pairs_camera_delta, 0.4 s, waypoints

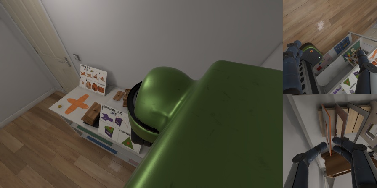R 110 38 1127, -38 65 66, -35 56 -75, 13, tips 0 -15 145, 12 15 146, -12 14 146. L -546 900 227, -22 27 94, -43 -89 16, 126, tips 0 75 145, 12 -74 147, -12 -74 147. Base. Head -67 46. Camera 1816, 0 -70 -72

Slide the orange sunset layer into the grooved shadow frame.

R: position x=+0 y=+8 z=+9 rotation rx=+0.1 ry=+0.1 rz=+0.0 grip=+1 thumb thumb_x=+0 thumb_y=+0 thumb_z=+0 index index_x=+0 index_y=-1 index_z=+0 middle middle_x=+0 middle_y=-1 middle_z=+0 | L: position x=+0 y=+0 z=+0 rotation rx=+0.1 ry=+0.0 rz=+0.0 thumb thumb_x=+0 thumb_y=+0 thumb_z=+0 | base forward=+0 left=+0 turn_left=+0.0
